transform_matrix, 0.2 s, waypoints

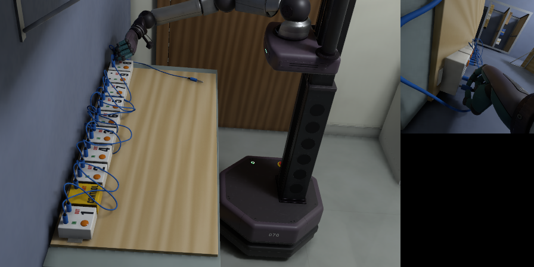R 762 9 80, 83 40 -39, -42 91 4, 0, tips 14 36 106, 18 58 108, 6 44 63, -10 43 56, -22 42 51. Base. Camera 449 1804 1111, -3 -79 -61, -100 -2 7
matrix: -0.369 -0.416 0.831 0.762 -0.130 0.909 0.397 0.009 -0.920 0.039 -0.389 0.080; gripper: 0.000; thumb: 0.014 0.036 0.106; index: 0.018 0.058 0.108; middle: 0.006 0.044 0.063; ring: -0.010 0.043 0.056; little: -0.022 0.042 0.051
base: 0.000 0.000 0.000

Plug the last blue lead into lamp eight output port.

matrix: -0.371 -0.416 0.830 0.762 -0.134 0.909 0.395 0.009 -0.919 0.035 -0.393 0.063; thumb: 0.021 0.060 0.089; index: 0.024 0.033 0.088; middle: 0.006 0.045 0.063; little: -0.021 0.042 0.051
